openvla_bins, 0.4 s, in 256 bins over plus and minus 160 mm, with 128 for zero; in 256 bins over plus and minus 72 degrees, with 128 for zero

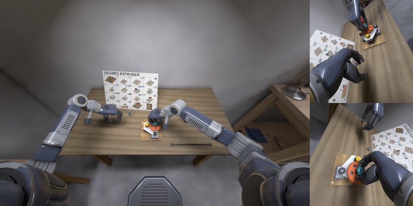R 0 134 713, 0 64 77, -93 -29 24, 23, tips 16 26 124, 24 63 126, 6 65 126, -10 40 61, -21 40 55. L -259 107 699, 0 64 77, -94 27 -23, 39, tips 15 -20 124, 24 -74 125, 6 -73 125, -10 -40 66, -22 -39 60. Base. Head 0 50. Camera 733, 0 -64 -77

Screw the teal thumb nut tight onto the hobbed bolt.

125 127 129 128 123 121 21 128 128 128 128 128 128 128 128 128 128 129 126 127 129 125 128 128 128 128 128 128 103 128 128 128 128 128 128 128 128 128 128 128 128 128 128 128 128 128 128 128 128
